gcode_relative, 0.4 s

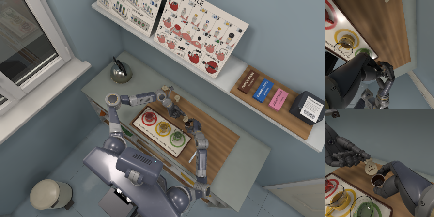R 554 -2 983, 0 60 -80, 98 16 12, 31, tips 13 22 124, 24 68 126, 6 68 125, -10 43 56, -22 41 51. L 568 53 1053, 17 -98 -13, 2 -13 99, 0, tips 15 -43 125, 16 -54 126, 6 -45 62, -10 -43 56, -22 -42 51. Base. Camera -9 -112 2347, 36 22 -91, 61 -79 5

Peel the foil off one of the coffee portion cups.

T1 G91 G1 X-24.4 Y-1.1 Z-8.5 A-22.2 B-10.6 C7.2 S15.9
T2 G91 G1 X47.8 Y9.2 Z-81.1 A20.6 B3.5 C0.7 S0.0
